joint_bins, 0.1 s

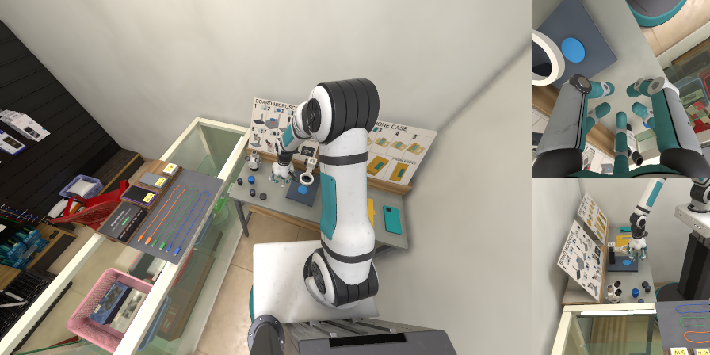R joints -9 33 115 -1 31 -58, 529 73 158, 1 -1 -100, 37 93 -1, 39, tips 0 -30 144, 25 -8 143, 15 21 143, -15 21 143, -25 -8 143. Torso joints 842. Base. Camera 15 184 927, 57 -3 -82, -5 -100 0

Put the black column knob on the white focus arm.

120 134 125 128 127 122 94 128 128 128 128 128 128 128 128 128 128 128 128 128 128 128 128 128 128 128
